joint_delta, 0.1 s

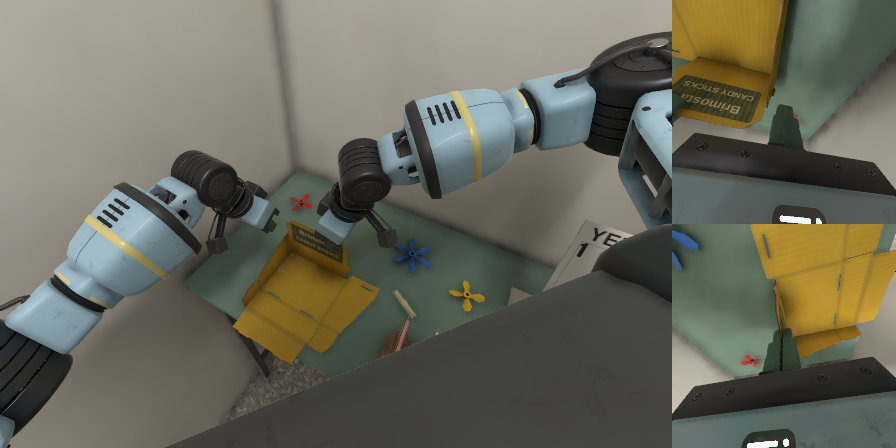R joints 113 39 -117 110 77 -54 36, 477 -150 115, 21 16 -97, -63 78 0, 1. L joints 76 7 -63 71 56 -74 3, 572 -45 105, 22 -36 -91, 79 61 -5, 0. Torso joints 479. Base. Head -21 50. Camera 134 -28 596, 61 -23 -76, -36 -93 0

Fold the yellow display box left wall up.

R497500499497499503499499 L502499502498502498498500 B500500500
